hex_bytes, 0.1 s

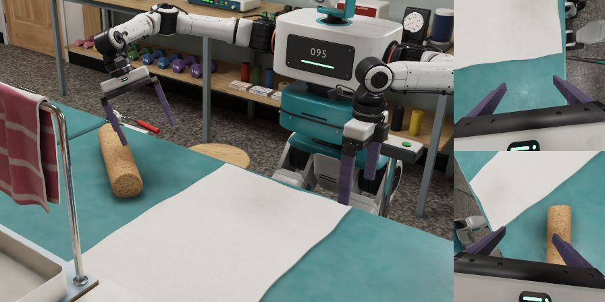R -200 636 1386, 39 89 -25, -91 35 -21, 128. L 304 617 1079, 0 100 0, 58 0 81, 128. Base. Camera 775, 1 45 90, 100 -2 0

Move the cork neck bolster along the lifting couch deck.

7AF88E78E7647597A6000800800800800800800000800800800
